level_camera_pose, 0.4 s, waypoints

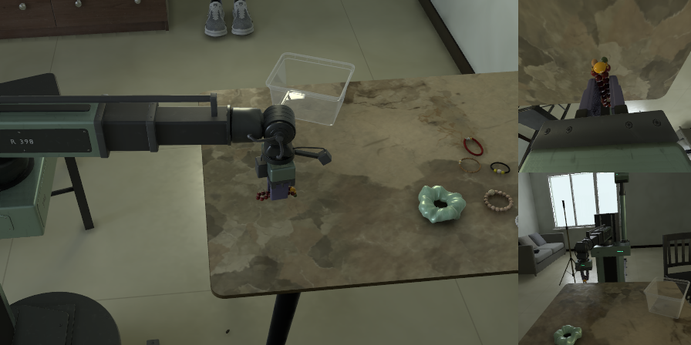R 37 1034 1095, 0 100 0, 21 0 -98, 18. Base. Camera 1144, 0 67 74, 100 0 0
R509758524500600500521500402018 B500500500

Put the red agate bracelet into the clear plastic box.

R509745524500600500521500402013
